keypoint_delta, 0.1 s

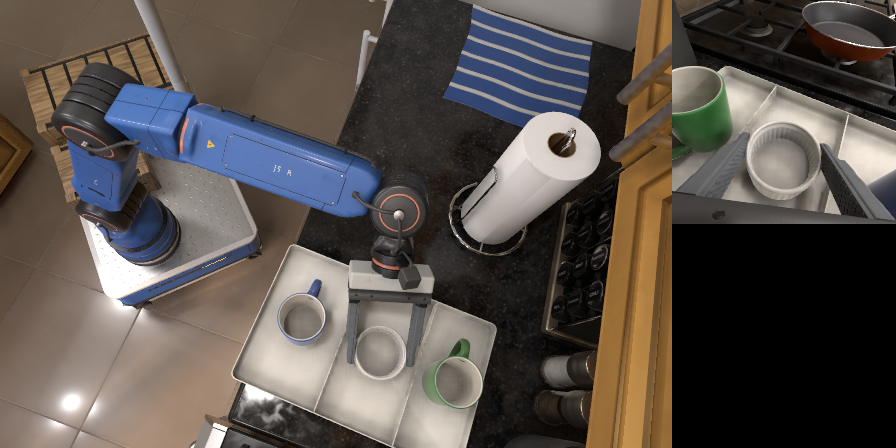R 116 790 61, -4 67 -74, -100 0 5, 89. Camera 843, 5 93 35, 100 -5 0

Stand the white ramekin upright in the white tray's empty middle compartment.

R500503500491499500510499499
